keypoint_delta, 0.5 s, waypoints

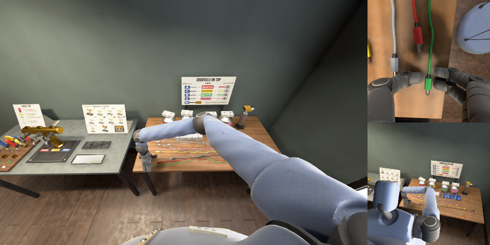R -285 968 480, 0 100 0, 0 0 -100, 20, tips 0 -22 159, 15 21 160, -15 21 160. Base. Camera 970, 0 70 72, 100 0 0

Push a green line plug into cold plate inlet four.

R500502499501501489501501513t500505500i500492500m500495500 B500500500
